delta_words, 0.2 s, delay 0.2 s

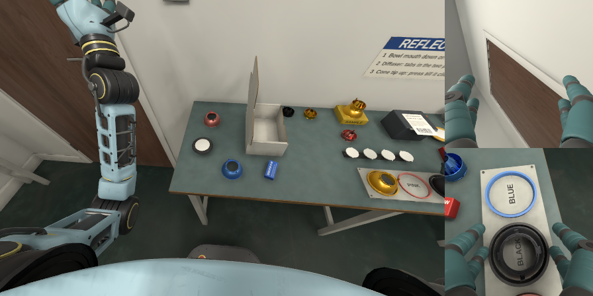R 798 522 217, 56 82 -13, -21 -1 -98, 88, tips 19 -52 131, 19 52 131, -19 52 131, -19 -52 131. L -278 50 441, -28 -68 68, 21 65 73, 112, tips 19 66 131, 19 -66 131, -19 -66 131, -19 66 131. Base. Camera 1363, 0 82 58, 100 0 0

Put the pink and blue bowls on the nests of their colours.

R right 0 open 1t500499500i500500500m500500500r500500500 L right 28 down 129 away 69 cw 29 tipright 82i500500500m500500500 B500500500
